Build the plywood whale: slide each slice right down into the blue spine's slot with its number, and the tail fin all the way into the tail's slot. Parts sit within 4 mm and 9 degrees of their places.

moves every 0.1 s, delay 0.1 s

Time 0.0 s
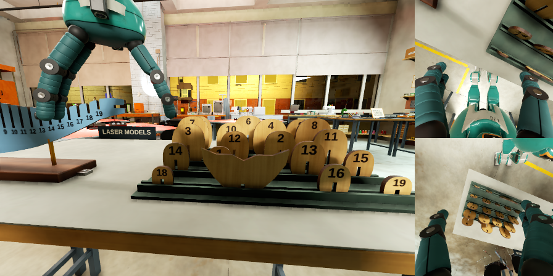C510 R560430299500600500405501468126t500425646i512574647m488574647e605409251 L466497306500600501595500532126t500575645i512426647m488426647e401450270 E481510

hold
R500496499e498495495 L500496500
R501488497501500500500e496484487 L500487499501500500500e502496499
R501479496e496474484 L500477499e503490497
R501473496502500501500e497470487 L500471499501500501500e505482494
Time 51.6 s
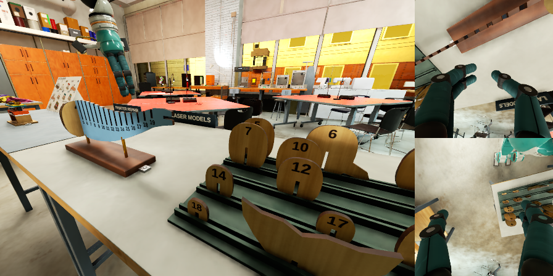C520 R591433208501600500424501565126t500425646i512574647m488574647e563404145 L445504370517599502455506589026t500522646i512479647m488479647e389445309 E541520

L562504490500524500500
L562504490501524500500e533507527
Re500501500 L562504490501524500500e538506526
L563503491501524500500
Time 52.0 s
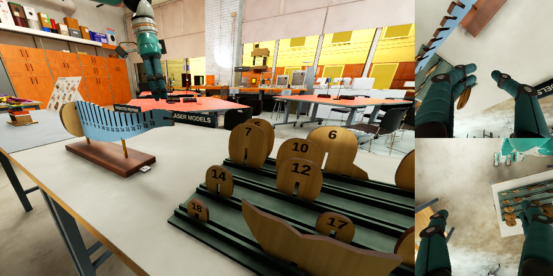C520 R590433208501600500424501565126t500425646i512574647m488574647e562404144 L472506365517599497489505599026t500522646i512479647m488479647e403449320 E541520

L563508490500524501500
L563500491501522499500
L562503490500521499500
L562504490501520500500
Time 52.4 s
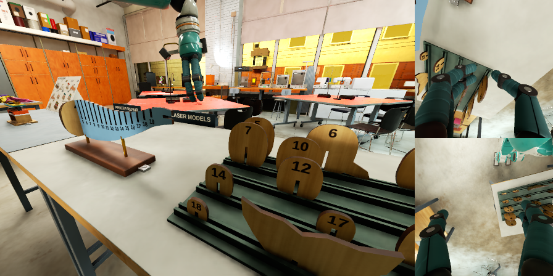C520 R591432208501600500424501565126t500425646i512574647m488574647e563404145 L499507361514599492523505597026t500522646i512479647m488479647e424453330 E541520

L563505490501518500500
L562505490500516500500e559505504
L553505491501513500500
L543505493501509500500
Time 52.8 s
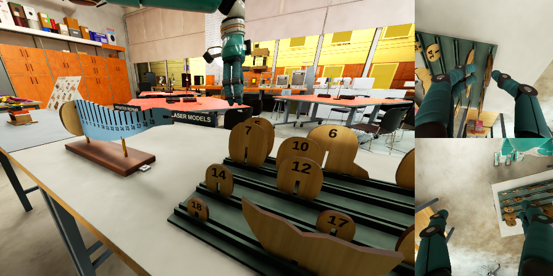C520 R591432208501600500424501565126t500425646i512574647m488574647e563404145 L522509357512599489544504590026t500522646i512479647m488479647e443455333 E541520

L529507495500505499500
L517507498500502499500
L507505500
L502504500
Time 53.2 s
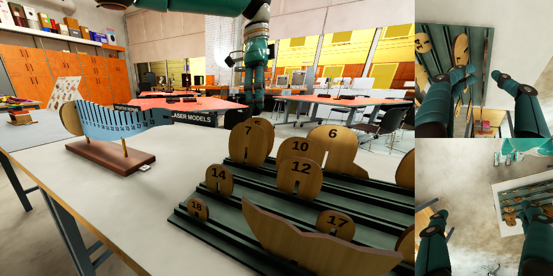C520 R591432208501600500424501565126t500425646i512574647m488574647e563404145 L533512355511599489550504586026t500522646i512479647m488479647e458457332 E541520

hold
hold
hold
L500509500499502500500t500495500i500506500m500506500
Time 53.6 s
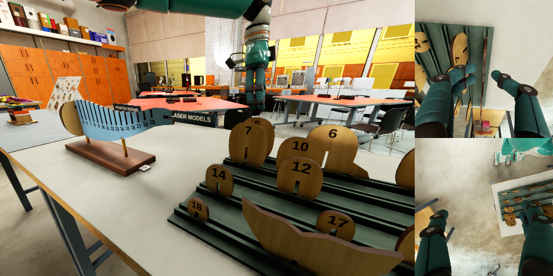C520 R591432208501600500424501565126t500425646i512574647m488574647e563404145 L533512355511599489550504587026t500522646i512479647m488479647e458458332 E541520

L500518500
L500521500499502500500t500495500i500506500m500506500
L500516500t500495500i500507500m500506500
L500511499t500495500i500507500m500506500
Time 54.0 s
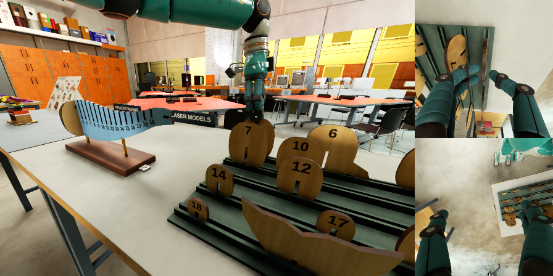C520 R591432208501600500424501565126t500425646i512574647m488574647e563404145 L533520355511599488552505585014t500517646i512486647m488485647e458461332 E541520

L500506499t500495500i500507500m500506500
L500503500t500495500i500507499m500506499
Lt500495500i500506499m500506499
Lt500499499i500502499m500501499
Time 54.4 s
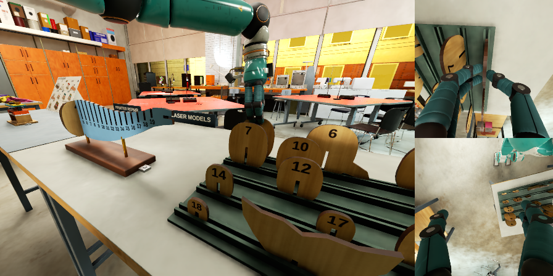C520 R591432208501600500424501565126t500425646i512574647m488574647e563404145 L533521355511599488552505585003t500512646i512492647m488492647e458462332 E541520

Lt500490495i500509496m500507497
Lt500480489i500516492m500514493
L500498500t500475485i500521489m500519490
L500491500t500476486
L498483500500499500500
L491474502500497500500t500477487
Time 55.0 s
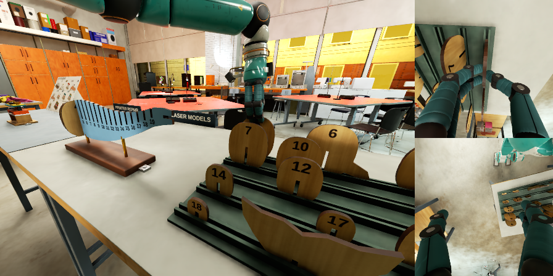C520 R591432208501600500424501565126t500425646i512574647m488574647e563404145 L533519355511599488552505585000t500510644i512493647m488493646e458461332 E541520

L481468503500495500500
L463469506500490500500
L447474508499486500500
L438480509499483501500
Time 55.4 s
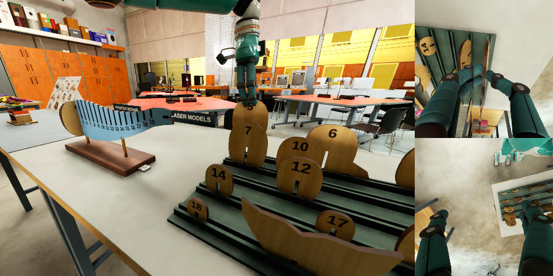C520 R591432208501600500424501565126t500425646i512574647m488574647e563404145 L525508356512599489545504589000t500510644i512493647m488493646e449455333 E541520

L437483509499481501500
L438484509500479500500
L438483509500478500500
L437484509499477500500
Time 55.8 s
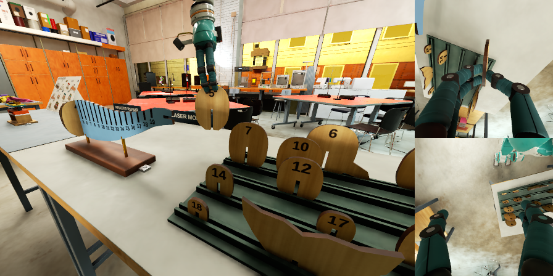C520 R591432208501600500424501565126t500425646i512574647m488574647e563404145 L495499361515599493514505599000t500510644i512493647m488493646e418449328 E541520

L437484509499475501500
L437484509499474501500
L438483509499475500500
L438484509499475500500
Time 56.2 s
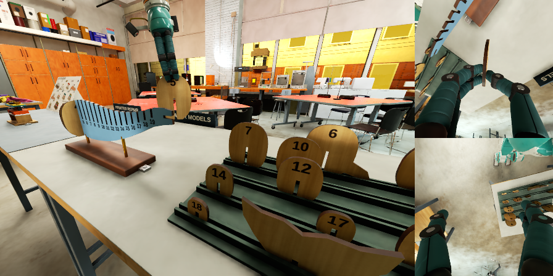C520 R591432208501600500424501565126t500425646i512574647m488574647e563404145 L467492365517599498477506597000t500510644i512493647m488493646e399446317 E541520

L438484509500475501500
L437484509500475501500
L438484509500476501500
L438483509500478500500
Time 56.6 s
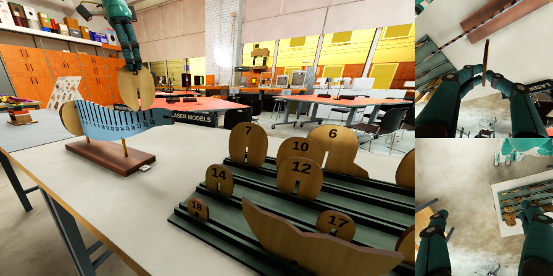C520 R591432208501600500424501565126t500425646i512574647m488574647e563404145 L440485369517599504443506582000t500510644i512493647m488493646e387443306 E541520

L438483510500479500500
L437484510499481501500e490500488
L439485509499483501500e493502493
L447488508500487501500
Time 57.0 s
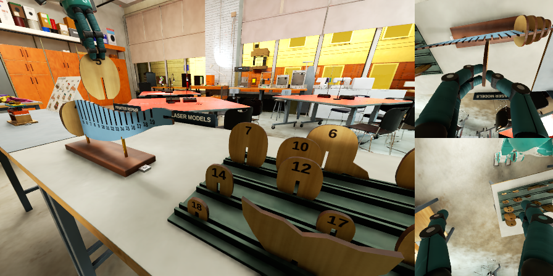C520 R591432208501600500424501565126t500425646i512574647m488574647e563404145 L417479373515599507423507564000t500510644i512493647m488493646e383442301 E541520

L457492506500490501500
L470497505
L482501503500498501500
L492504502
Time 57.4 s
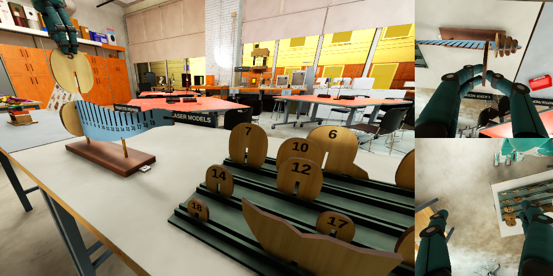C520 R591433208501600500424501565126t500425646i512574647m488574647e563404145 L397476376514599509414507551000t500510644i512493647m488493646e382443300 E541520

L498504501
L500504500
hold
L500501500
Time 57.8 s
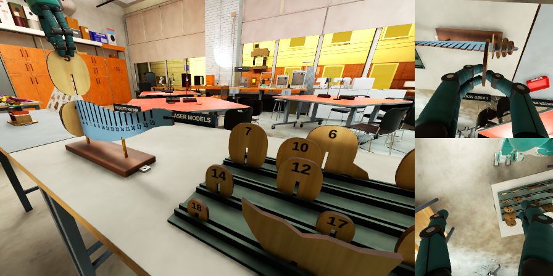C520 R591433208501600500424501565126t500425646i512574647m488574647e563404145 L395478376513599509414507551000t500510644i512493647m488493646e382443300 E541520

L501501500
hold
hold
Li500521489
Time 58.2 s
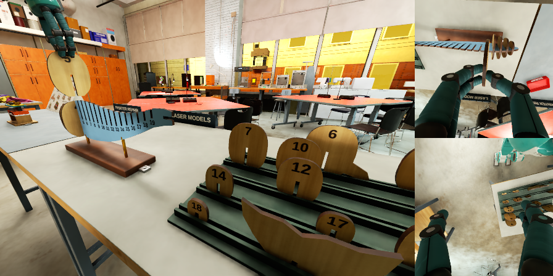C520 R591433208501600500424501565126t500425646i512574647m488574647e563404145 L396478376513599509414507551000t500510644i512493647m488493646e381443300 E541520

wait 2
L500502500500500498500
L500505500499501497500
L500506499
L500507499
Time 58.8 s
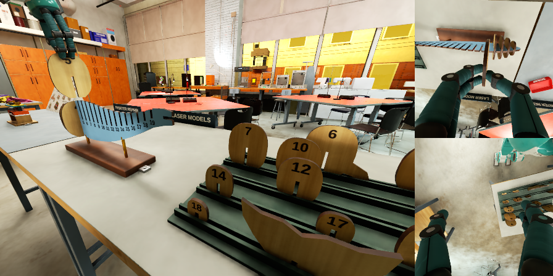C520 R591433208501600500424501565126t500425646i512574647m488574647e563404145 L396480376516598508415509552000t500510644i512493647m488493646e381443299 E541520

L500512500
L500517500
L499520500
L499520500
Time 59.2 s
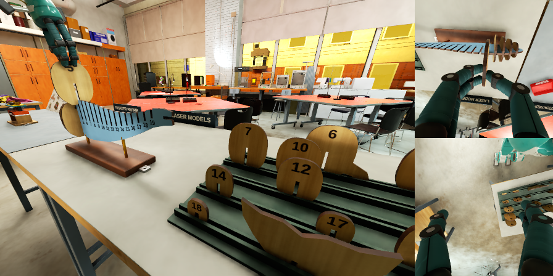C520 R591433208501600500424501565126t500425646i512574647m488574647e563404145 L396486376516598508415509552000t500510644i512493647m488493646e380443298 E541520

L500520500
L500520499
L500516499
L500512500
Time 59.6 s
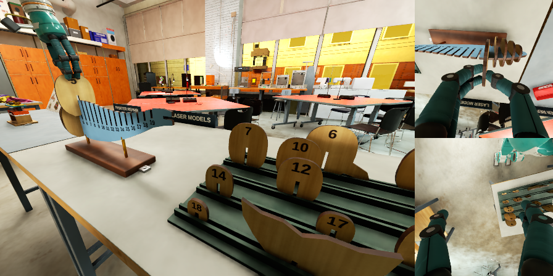C520 R591433208501600500424501565126t500425646i512574647m488574647e563404145 L396495376516598508415509552000t500510644i512493647m488493646e379443297 E541520

L500510500
L500511500
L500513500
L500516500
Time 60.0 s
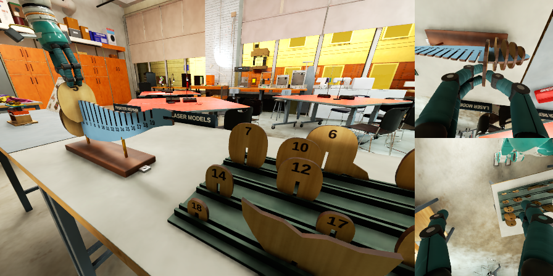C520 R591433208501600500424501565126t500425646i512574647m488574647e563404145 L396500376516598508415509552000t500510644i512493647m488493646e379443297 E541520

L500517500
L500516500
L500512500
L500507500
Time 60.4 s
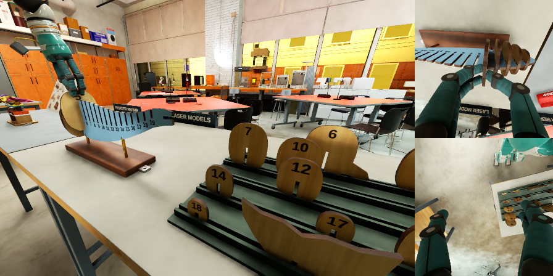C520 R591433208501600500424501565126t500425646i512574647m488574647e563404145 L396506376516598508415509552000t500510644i512493647m488493646e379444297 E541520

L500503500
hold
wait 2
Lt500488495i500511495m500510496
L500501500t500499500i500501500m500501500
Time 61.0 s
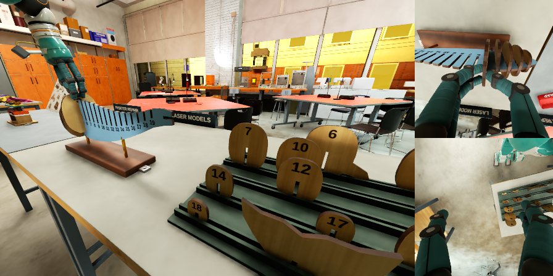C520 R591433208501600500424501565126t500425646i512574647m488574647e563404145 L396507376516598508415509552000t500510644i512493647m488493646e379444297 E541520

Lt500501500i500499500m500499500
L500499500t500502500i500497500m500497500
L502491499t500503499i500496499m500496499
L506484498500501499500t500508500i500489500m500491500e498502498
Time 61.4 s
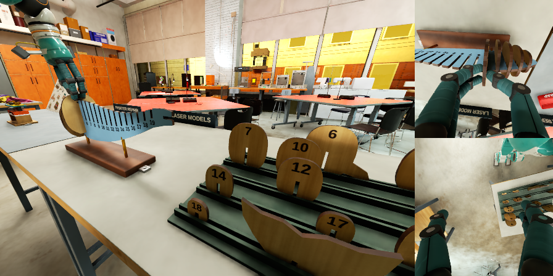C520 R591433208501600500424501565126t500425646i512574647m488574647e563404145 L396507376516598508415509552004t500512645i512491647m488491646e379444297 E541520

L520484495500504499500t500512500i500488500m500489500e498502498
L536488492501507500500t500509500i500491500e499501499
L551494488501510499500t500504500
L560499486500512499500
